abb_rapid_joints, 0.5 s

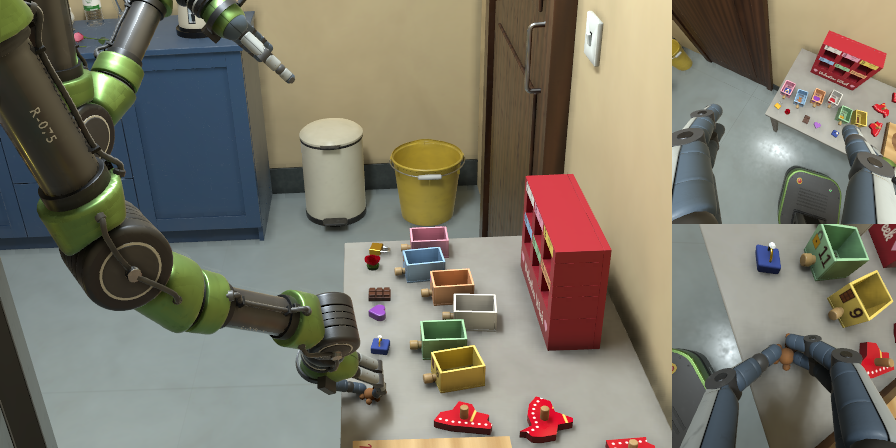R joints -24 7 50 37 -57 11, 459 20 22, 53 32 -78, 83 -39 40, 7, tips 0 -11 145, 12 10 145, -12 16 147. L joints 55 -11 139 63 -115 67, 387 394 446, 63 13 -77, 20 -98 0, 126, tips 0 75 145, 12 -74 147, -12 -74 147. Torso joints 831. Base. Camera 303 -1007 920, 11 86 -50, 99 -16 -6
T_ROB_R: MoveAbsJ [-23.8,7.0,49.5,37.3,-57.1,11.1], vmax, fine, tool0;
T_ROB_R: g_MoveTo 7.4;
T_ROB_R: Set_thumb [0.0,-11.4,144.6];
T_ROB_R: Set_index [11.5,10.4,144.9];
T_ROB_R: Set_middle [-11.5,15.8,146.7];
T_ROB_L: MoveAbsJ [54.6,-10.8,138.7,62.5,-115.0,67.3], vmax, fine, tool0;
T_ROB_L: g_MoveTo 126.1;
T_ROB_L: Set_thumb [0.0,75.2,145.4];
T_ROB_L: Set_index [11.5,-74.1,146.5];
T_ROB_L: Set_middle [-11.5,-74.1,146.5];
Set_torso [831.5];
Set_base [0.0,0.0,0.0];

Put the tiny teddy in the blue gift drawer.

T_ROB_R: MoveAbsJ [-24.8,2.3,72.1,31.4,-71.8,25.0], vmax, fine, tool0;
T_ROB_R: g_MoveTo 0.0;
T_ROB_R: Set_thumb [0.0,-7.4,142.7];
T_ROB_R: Set_index [11.5,8.8,145.1];
T_ROB_R: Set_middle [-11.5,8.9,144.7];
